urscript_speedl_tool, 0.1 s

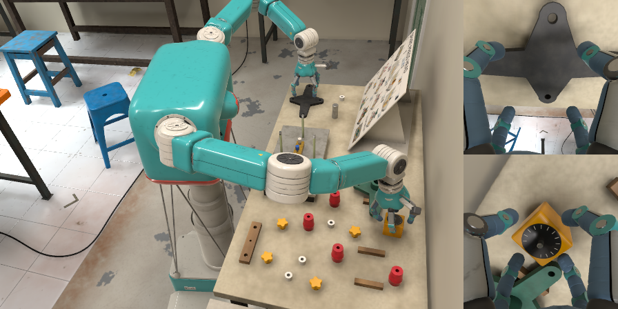R 335 931 731, 18 98 -6, -91 19 36, 62, tips 0 -38 123, 36 0 123, 0 37 123, -36 0 123. L 184 927 1418, -2 100 0, 51 1 -86, 95, tips 0 54 123, 54 0 123, 0 -54 123, -54 0 123. Base. Camera 983, -8 66 75, 99 13 0

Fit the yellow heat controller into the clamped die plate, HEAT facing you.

speedl(in_tool([0.000, -0.019, -0.074, -0.37, 0.03, 0.00]), a=5) # right
rq_move(125) # right
set_thumb([0.000, 0.000, 0.000]) # right
set_index([0.000, 0.000, 0.000]) # right
set_middle([0.000, 0.000, 0.000]) # right
set_ring([0.000, 0.000, 0.000]) # right
speedl(in_tool([0.000, 0.000, 0.000, 0.00, 0.00, 0.00]), a=5) # left
rq_move(62) # left
set_thumb([0.000, 0.000, 0.000]) # left
set_index([0.000, 0.000, 0.000]) # left
set_middle([0.000, 0.000, 0.000]) # left
set_ring([0.000, 0.000, 0.000]) # left
set_base([0.000, 0.000, 0.00])
